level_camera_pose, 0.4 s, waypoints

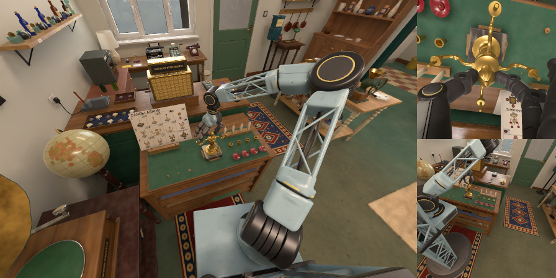R 25 672 640, 0 100 0, -91 0 -42, 23, tips 0 -25 175, 30 106 171, 0 22 177, -30 106 171. Base. Head -8 49. Camera 910, 0 75 66, 100 0 0
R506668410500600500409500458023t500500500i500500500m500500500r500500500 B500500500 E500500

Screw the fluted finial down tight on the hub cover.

R506668410500600500405500532008t500522491i500489505m500469486r500493504 E499500
